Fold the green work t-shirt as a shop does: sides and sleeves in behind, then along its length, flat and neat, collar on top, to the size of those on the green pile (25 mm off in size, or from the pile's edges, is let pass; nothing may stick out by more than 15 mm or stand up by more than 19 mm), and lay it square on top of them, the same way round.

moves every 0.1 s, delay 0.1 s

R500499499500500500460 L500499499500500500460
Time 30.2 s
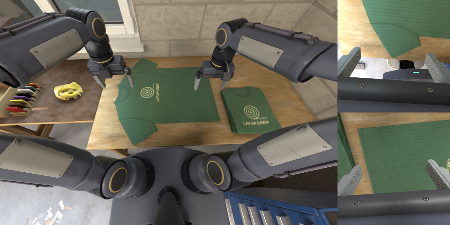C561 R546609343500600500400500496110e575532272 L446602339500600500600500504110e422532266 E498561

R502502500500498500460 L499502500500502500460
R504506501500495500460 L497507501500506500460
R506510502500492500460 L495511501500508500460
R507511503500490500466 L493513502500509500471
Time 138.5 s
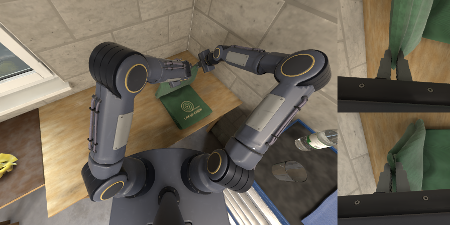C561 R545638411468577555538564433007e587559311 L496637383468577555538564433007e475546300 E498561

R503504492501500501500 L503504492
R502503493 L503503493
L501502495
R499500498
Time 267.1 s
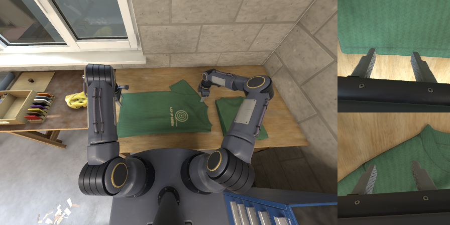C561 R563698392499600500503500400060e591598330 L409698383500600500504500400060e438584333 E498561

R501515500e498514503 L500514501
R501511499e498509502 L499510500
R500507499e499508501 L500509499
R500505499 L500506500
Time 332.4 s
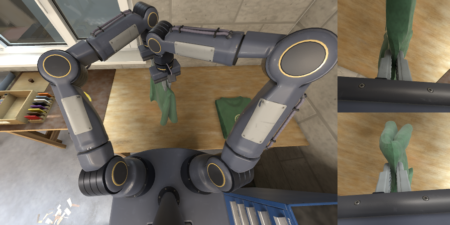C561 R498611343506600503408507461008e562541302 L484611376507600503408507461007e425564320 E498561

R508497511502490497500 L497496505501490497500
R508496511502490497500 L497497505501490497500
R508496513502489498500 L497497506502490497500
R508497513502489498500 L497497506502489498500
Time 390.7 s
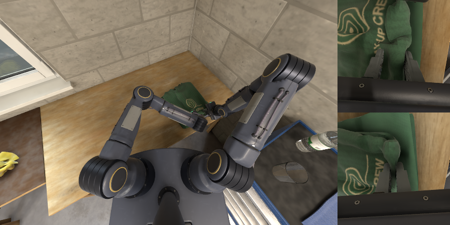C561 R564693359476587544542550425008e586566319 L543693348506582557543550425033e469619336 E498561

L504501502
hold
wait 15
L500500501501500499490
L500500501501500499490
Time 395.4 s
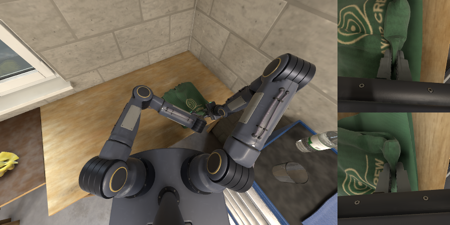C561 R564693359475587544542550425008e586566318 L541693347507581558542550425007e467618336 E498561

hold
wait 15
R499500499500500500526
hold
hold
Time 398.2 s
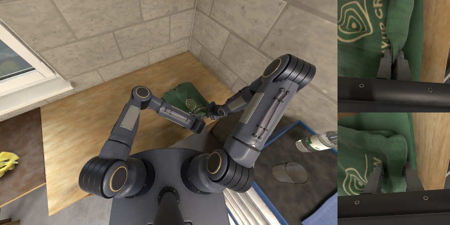C561 R564694359475587543542550424034e588567318 L540693346507581558542550425007e466620336 E498561

R489500494496496506500
R490502493496496505500e552528471
R492500495498497504500e560540462
R496499499500499504500
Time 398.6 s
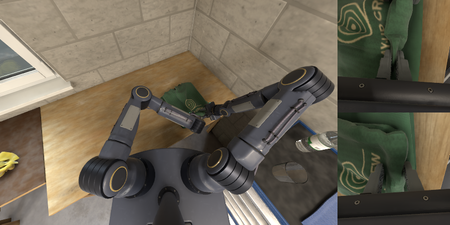C561 R560694357466587536543549424033e604573309 L540693346506581558543550425007e466619336 E498561

R495498499499498505500
R492499497498497505500
R490499494497496506500
R488500493496496507500
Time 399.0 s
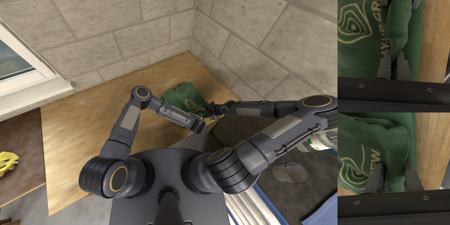C561 R559694356461586534543549424034e620588297 L540693346506581558543550425007e466620336 E498561

R489500493497496507500
R490499495497496506500
R491499496497497506500
R494500497499498504500
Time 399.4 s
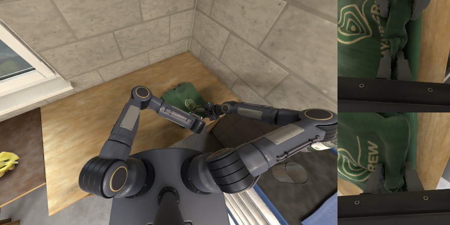C561 R555693354451583527543549424034e625598291 L540693346506581558543550425007e466620336 E498561

hold
hold
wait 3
R499500499500500500490
R499500499500500500490
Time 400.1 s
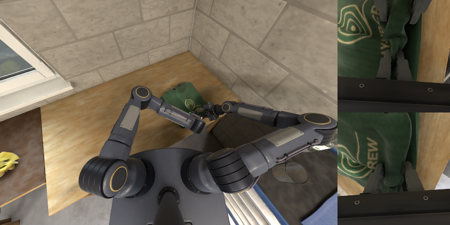C561 R553693353447581524543550425034e626602289 L540693346506581558543551425007e466620336 E498561

R499500499500500500490
hold
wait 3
R499499500500500500490
R499499500500500500490
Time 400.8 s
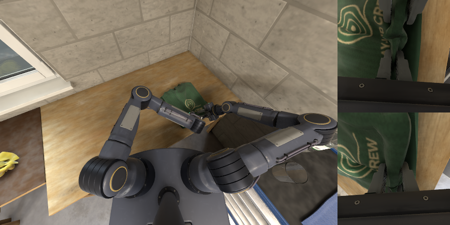C561 R553693353447581524543550425024e626602289 L540693346506581558543550425007e466619336 E498561

R499499499500500500493
R499499499500500500493
R500499499500500500493
hold
R499499499500500500494
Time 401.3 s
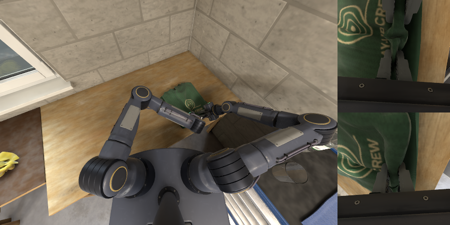C561 R553693353447581524543550424012e626602289 L540693346506581558543550425007e466620336 E498561

hold
R499500499
hold
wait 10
R503498501 L500500499
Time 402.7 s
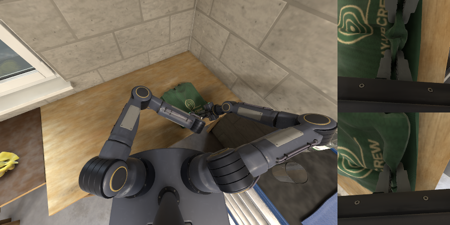C561 R553693353446581524542550425008e627602289 L540693346506581558543550425007e466620336 E498561

R506497503 L500499500
R506497504 L500498500
R505496505 L500497501
R502493507 L498493504
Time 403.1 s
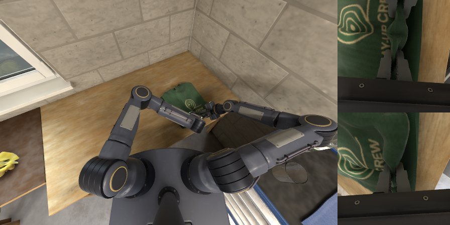C561 R555692354446581523543550424008e627603288 L540693347506581558542550425007e466619336 E498561

R497489509501500500500 L495489508501500500500
R492484511502500500500 L493485510
R491482512502500500500 L491482512502500501500
R491480514502500501500 L490480514
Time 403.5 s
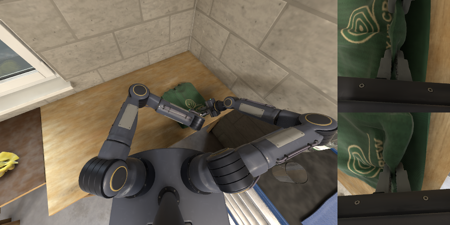C561 R555688358446581524542551425008e626601290 L538689350507581558542551425007e464616337 E498561

R490478516 L490478516502500501500e487489503
R489477517502500501500 L489477517502499501500
R488476518502500501500 L488475519502499501500
R487474520502501501500 L487474520502500501500
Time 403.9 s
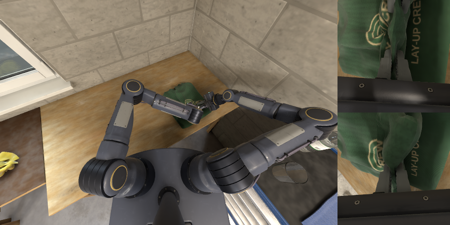C561 R551679366445580526542553426008e624598293 L534680357505580560542553427007e458610338 E498561

R486473521502500501500 L486474521502500501500
R485472523502500501500 L486473522502500501500e482486500
R485471524502500501500 L485471524502500501500
R485471525502500501500 L484471525502500501500
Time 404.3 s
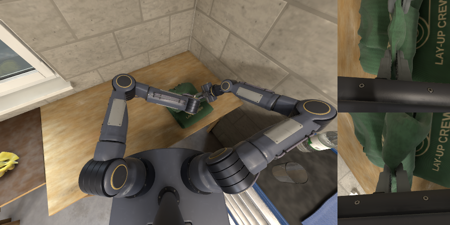C561 R546669374444578528541555427008e620593299 L529670365504578562541555428007e451602338 E498561

R485471525 L484470525
R484471525e486496518 L484470525e483486496
R484470526 L484471525501500500500e485490497
R484470526501500500500 L484470526e485488496
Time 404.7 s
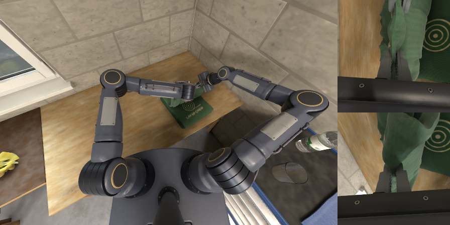C561 R539655387444577529540557428008e614590306 L522656378503577563541557429007e443595337 E498561

R484469526 L484469526e487488496
R484469524 L484470525e489490496
R485469524 L485469524e491490496
R485470524500500500500 L485470524500500500500e492491496
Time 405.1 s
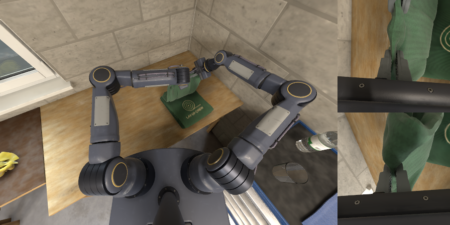C561 R532642398443577530540557429008e606588314 L516643389503577564541557429007e438590335 E498561

R485471523499500499500 L485470523499500499500e494492497
R486471522498501499500 L485471522498500499500e496493497
R487471520498501499500 L487471520498500499500e498493497
R488471518498500498500 L489471517498500499500e501493498
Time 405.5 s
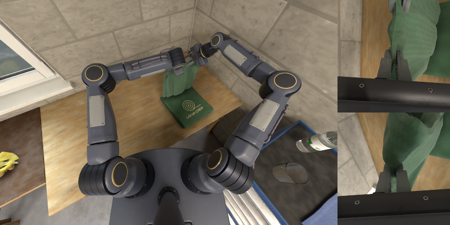C561 R527631408444578529541556428008e596585323 L510631399504578563541556428007e435586333 E498561

R490472514 L491471514499500499500e503493498
R492472512498500499500 L492472512499500498500
R494473510498500499500 L493474510498500498500
R494475508498500498500 L493476508497500499500
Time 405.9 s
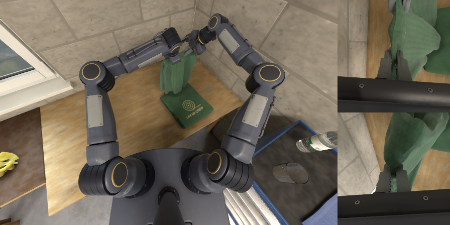C561 R523617416446580525542552425008e583582329 L506618407506580560542552426007e436582332 E498561

R495478507498500498500 L495477506498500499500
R495480505498500498500 L496479504498499499500
R497484503498500499500 L497483503498499499500
R498490501 L498489501499500499500
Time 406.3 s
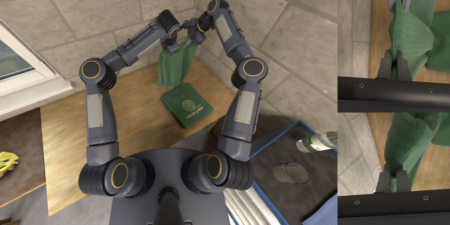C561 R521609420447582523543549424008e569580333 L504609410507582557543549424007e439579331 E498561

hold
R500499498
hold
hold
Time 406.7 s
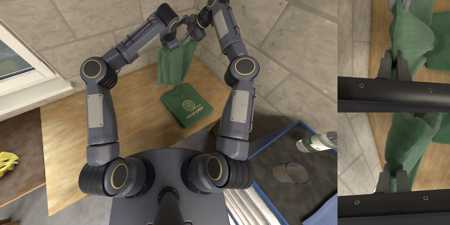C561 R520605421448583521543547423008e564580334 L503606411508583555544547423007e440578331 E498561

hold
hold
hold
hold
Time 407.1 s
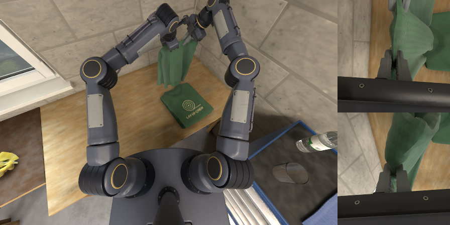C561 R520605421448583521543547423008e565580334 L503606411508583555544547423007e440578331 E498561

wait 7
L500499499
R502499497500501499500 L502499499 B500500502
R506499497 L506499498500501500500 B500500504
R510499497500502500500 L509499498500502500500e508505503 B500500507
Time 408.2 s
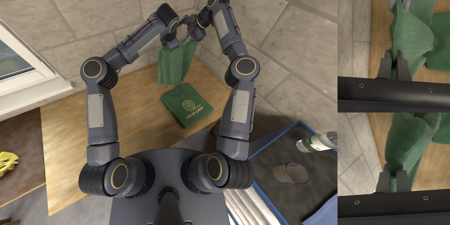C561 R520605421448583522543547423008e565579334 L504606411508583555544547423007e440578331 E498561

R513499496 L512499498500503500500 B500500511
R516499495500502500500 L515499498500503500500 B500500514
R519499495500503500500 L518499497500503500500 B500500516
R522499495500504500500 L521499497500503500500 B500500518
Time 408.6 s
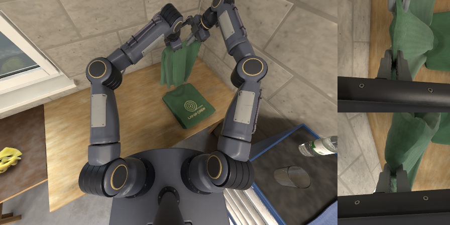C561 R526606420449583523541547422008e571578332 L509606411510583555541547422007e444579331 E498561

R524499494500504500500 L523499497501504500500 B500500520
R525499493500504500500 L524499496501504500500 B500500521
R526499492500505500500 L524499496500504500500 B500500522
R526498492500505500500 L525499495500505500500e523506500 B500500522
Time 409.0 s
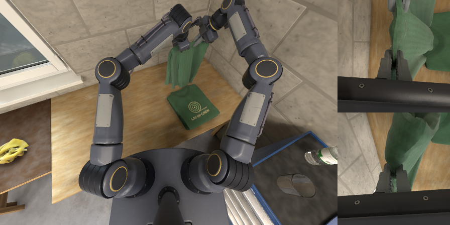C561 R537606418451583526536547419008e580577328 L519606410513583555536547420007e452579331 E498561

R526499492500504500500 L525499494500505499500e522506500 B500500522
R525499492500504500500 L524499494500504499500e520503498 B500500522
R523499492500504500500e517500490 L522499495501504500500e520502498 B500500520
R521499491500503500500e516501491 L520499494501504500500e520503497 B500500519
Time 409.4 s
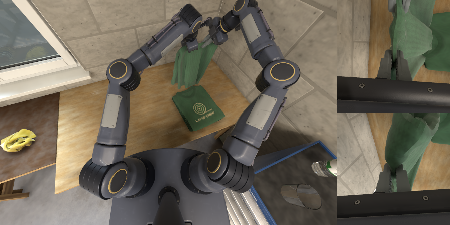C561 R547605415452583529531547417008e588575323 L529605409517583553532547417007e461580331 E498561

R519499492500503500500e512500491 L518499494500503500500 B500500517
R516498493500503500500e510499492 L515499495500503500500 B500500515
R513499494500502499500e507500493 L512498495 B500500512
R509499495500502499500 L509498496500502500500 B500500509
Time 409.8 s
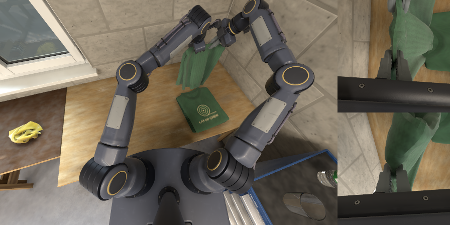C561 R556605412453583531526547416008e595575318 L538606407519583552527547416007e468581330 E498561

R506499496 L505499497 B500500506
L502499497 B500500503
R500499498
hold
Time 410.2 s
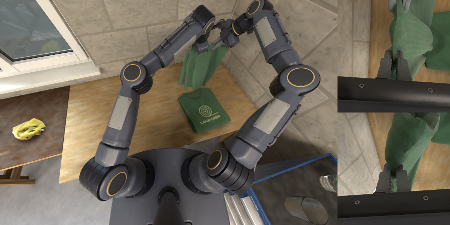C561 R560605411455583532525546415008e597574316 L542606406520583552525547415007e472581329 E498561

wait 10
R497499501502500500500 L497499501501500500500
R495499505503500501500 L495499504503500501500
R493499509505499501500 L492500508505499502500
R490500512506499502500 L491500512507499502500
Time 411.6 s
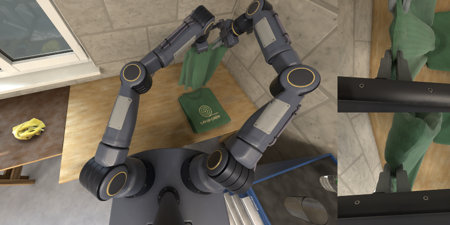C561 R560606412454582534525548416008e597574316 L541606407520582553525549416007e471581329 E498561

R488501515508499502500 L489500514508499502500
R487501518510499503500 L487501517509499502500
R487502520511498503500 L487502520511499503500
R487503523511498504500 L487503522512498504500
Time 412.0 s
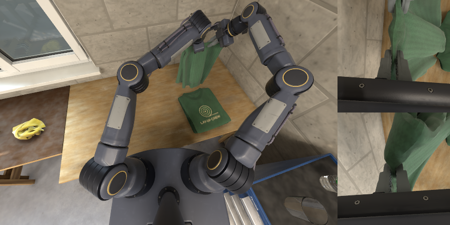C561 R555606420451576542524559423008e596577318 L537606414516576563524559423007e468582330 E498561

R487504525512499504500 L487504523512498504500
R488505525512499504500 L487505524512499504500e497510504
R489506525512499504500 L489506524512499504500e501513504
R489507526512499504500 L489507525512498504500e504513503
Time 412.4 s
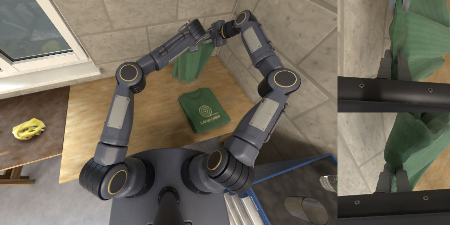C561 R551608429446567552523570433008e594584323 L533608423511566574522571433007e466584331 E498561

R489508525512499504500 L489508525512498504500e505513503
R490509523511499504500 L490509523511499503500e505514503
R491510522511499504500 L491510521511499503500
R492509520510499503500 L492509519510499503500
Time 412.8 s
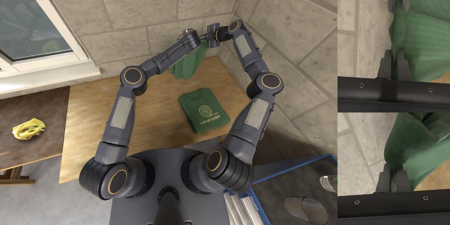C561 R547612441441554561519582446008e591594328 L529612435506553584519582447007e467590333 E498561

R493508516508500503500 L494508515508499503500
R494507514507500503500 L494507513507499503500
R496505510505500502500 L495505509505500502500
R497504505503500501500 L496503505503500501500
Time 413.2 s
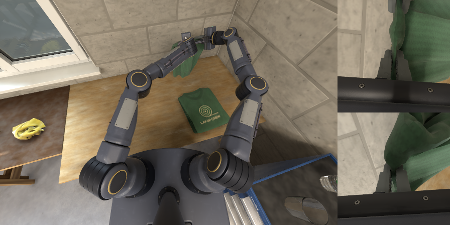C561 R544617451438541567515590459008e585602333 L526617444502541591515590459007e470594333 E498561

R498506500 L498506501
R499510497501500500500 L500510497
R501514494 L500514494501500500500
R501516492 L500517492
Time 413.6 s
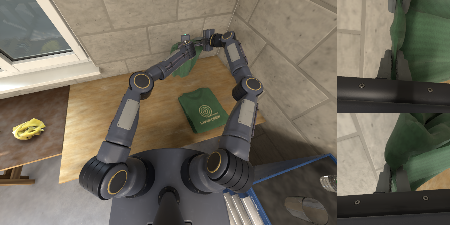C561 R543621452438539568514591461008e584605334 L525620446501539592514591461007e471597333 E498561

R502518490 L501518490
R503518487 L503519487e495508503
R505519483499500499500 L504520483499500500500e494507503
R506520479498500499500 L506520480498500499500e494505502
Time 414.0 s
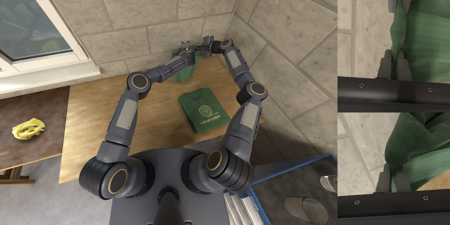C561 R545629448438539568514591461008e591609330 L527629442501538592514591462007e468598334 E498561

R507521477498500499500 L507521478497500499500
R508523476498500499500e520511485 L507523477497500499500e499502501
R508524476497499499500e518511485 L507524476497500499500e498505501
R508524475497499499500e517509485 L508525475497500499500e498509501
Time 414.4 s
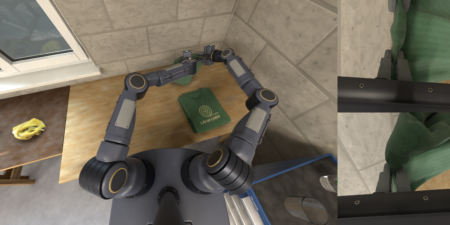C561 R547638441439542567515590459008e601612323 L529638434502541591515590459007e465599335 E498561

R508524475497500498500e517506485 L508525474497500498500e499510502
R508524473496500498500e516505485 L509525474496500498500
R509523473496500499500 L509524474496500498500
R509523473496500498500 L509523473496500499500
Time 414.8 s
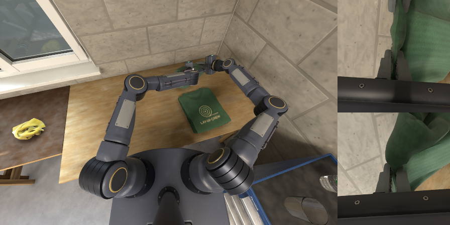C561 R552650429439547564518587453008e609615316 L534650422503546589518587454007e464602336 E498561

R509521473495500498500 L509522473495500499500
R509521472495499498500 L509521473495500498500
R509520473496499498500 L509520473495500498500
R509518474496500498500 L509518473496500498500e503510500
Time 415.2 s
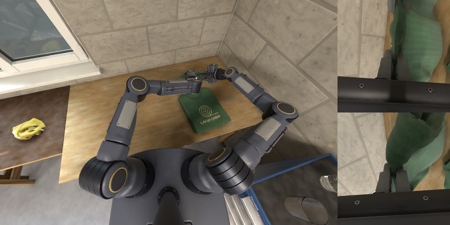C561 R556659419440552561519583448008e616615308 L538659413504552586519584449007e465605336 E498561

R509516474495500499500 L508517474496500498500
R508515475495500499500 L508515475496500498500
R507513477496500498500 L508513477496500499500
R507511478497500498500 L507512478496500499500
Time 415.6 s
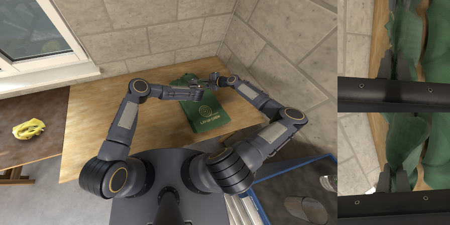C561 R560668406442558557521579442008e621614302 L542668400506557582522579443007e467608336 E498561

R507510480497500499500 L506510481496500499500
R505508483497499499500 L506508483497500499500e504506499
R504506486497499499500 L505506485498500499500e503508500
R503504489498500499500 L503505488498500499500e502506501
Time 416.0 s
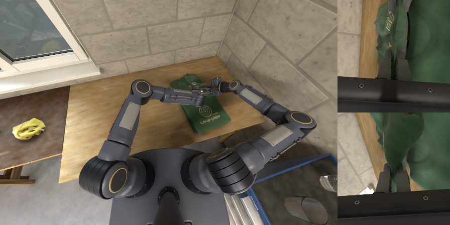C561 R563673399443561555523576439008e623613296 L545673393506561579523576439007e469610336 E498561

R502502493499500499500 Le501503500
R500501496
L499498499
hold
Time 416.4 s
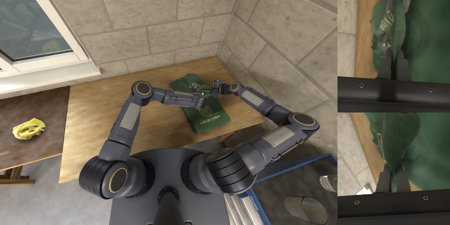C561 R564675395443563553524574437008e624612295 L546675389507563577523574437007e469611336 E498561

hold
hold
R499499500
R499499501
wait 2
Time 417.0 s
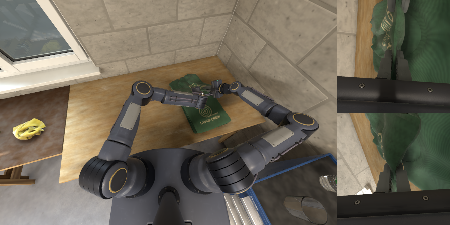C561 R564675396443563553524574437008e624612295 L546675389507563577523574437007e469611336 E498561

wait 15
R501499495 L501500495
R502500491499500499500 L502501491499500499500
R504501488 L504502488
R504502486498500499500 L504502487498499499500
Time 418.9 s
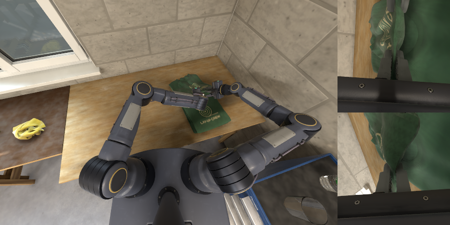C561 R565675393443564552524573437008e625611294 L547676387508563577524574437007e469611336 E498561

R505503484 L506503484
R506503482498500499500 L506503482498500499500
R507503480497500499500 L507504479497500499500
R508503479497500499500 L507504478497500499500
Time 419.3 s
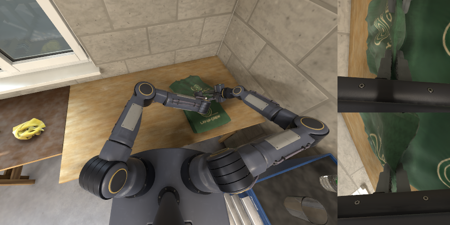C561 R568677386444566550525571434008e627610289 L550677380508566575525572435007e472611335 E498561

R508504477497500499500 L508504477497500499500e506506498
R508504476497500499500 L508504476496500499500
R508504475496500498500 L508505475496500498500
R509505474496500498500 L509505474497500498500
